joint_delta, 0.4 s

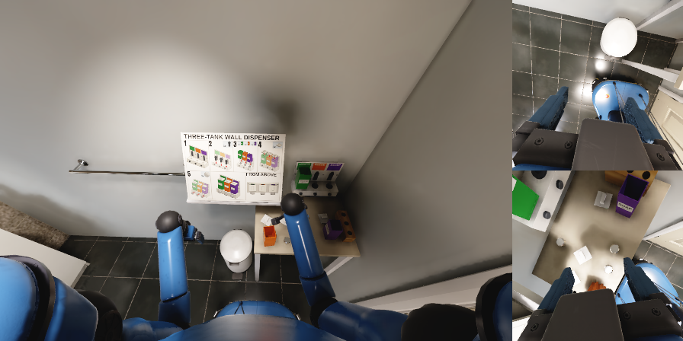R joints -18 3 117 -22 -108 63, 477 -173 229, 28 -29 -91, -80 -59 -6, 83. L joints 17 -8 121 2 -107 -16, 382 300 166, 10 0 -99, 0 -100 0, 94. Torso joints 800. Base. Camera 109 2 926, 68 2 -74, 3 -100 0

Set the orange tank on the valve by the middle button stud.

R384529379472462777500 L500500499500500500500
